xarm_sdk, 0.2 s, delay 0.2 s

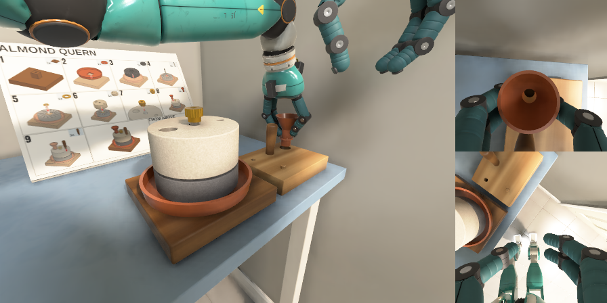R 455 -108 1021, 0 0 -100, -3 -100 0, 34, tips 0 -26 146, 12 24 146, -12 25 147. L 663 -66 881, 29 -24 -93, -64 -77 0, 16, tips 0 17 145, 12 -18 146, -12 -16 146. Base. Head 8 22. Camera 195 13 1005, 92 13 -37, 14 -99 0
right.set_servo_cartesian([454.6, -108.1, 1021.3, 180.0, -0.2, -2.0])
right.set_gripper_position(226)
right.move_thumb(0.0, -26.1, 145.6)
right.move_index(11.5, 24.3, 146.2)
right.move_middle(-11.5, 24.9, 146.8)
left.set_servo_cartesian([662.6, -65.9, 881.0, -179.7, -22.1, -39.9])
left.set_gripper_position(111)
left.move_thumb(0.0, 16.5, 145.3)
left.move_index(11.5, -17.9, 146.4)
left.move_middle(-11.5, -16.1, 146.4)
base.move(0.0, 0.0, 0.0)
head.move(7.9, 21.9)

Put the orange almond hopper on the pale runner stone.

right.set_servo_cartesian([454.6, -107.9, 1021.3, 180.0, -0.2, -2.0])
right.set_gripper_position(227)
right.move_thumb(0.0, -26.8, 145.3)
right.move_index(11.5, 24.2, 145.8)
right.move_middle(-11.5, 25.0, 146.4)
left.set_servo_cartesian([643.5, -51.4, 959.0, -180.4, -22.1, -34.0])
left.set_gripper_position(10)
left.move_thumb(0.0, 10.7, 143.3)
left.move_index(11.5, -13.2, 144.6)
left.move_middle(-11.5, -11.7, 144.8)
base.move(0.1, 0.0, 0.0)
